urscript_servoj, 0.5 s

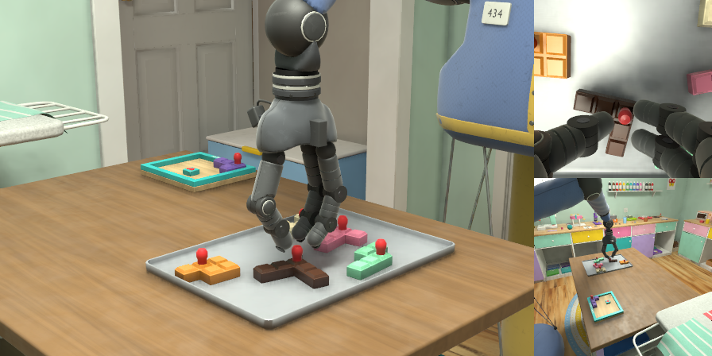R joints 111 6 -117 89 -66 21 -6, 790 102 61, 1 0 -100, -100 3 -1, 17, tips 0 -20 176, 15 19 178, -15 19 178. Torso joints 551. Camera 1444 831 408, -62 -74 -27, -77 64 -1
servoj([1.9401, 0.1108, -2.0381, 1.5547, -1.1533, 0.3626, -0.1074])
rq_move(227)
set_thumb([0.000, -0.020, 0.176])
set_index([0.015, 0.019, 0.178])
set_middle([-0.015, 0.019, 0.178])
set_torso([0.551])

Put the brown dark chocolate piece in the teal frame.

servoj([1.9196, 0.1100, -2.0449, 1.5529, -1.1431, 0.3406, -0.1065])
rq_move(226)
set_index([0.015, 0.020, 0.178])
set_middle([-0.015, 0.020, 0.179])
